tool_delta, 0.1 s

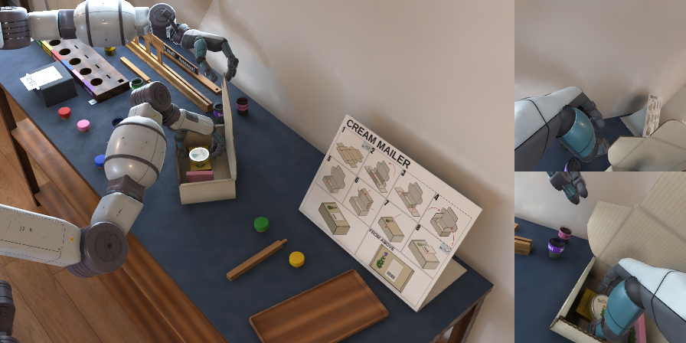R -175 1285 1354, -1 100 0, 99 1 13, 64, tips 21 16 153, 30 100 155, 5 100 154. L -113 1144 1536, 30 47 -83, -94 0 -35, 24, tips 21 -36 153, 29 -80 154, 6 -80 154. Base. Camera 1324, 0 71 70, 100 0 0

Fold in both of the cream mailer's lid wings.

R500499479500500500499t500500500i500500500m500500500 L500500500500500500501t500500500i500500500m500500500 B500500500
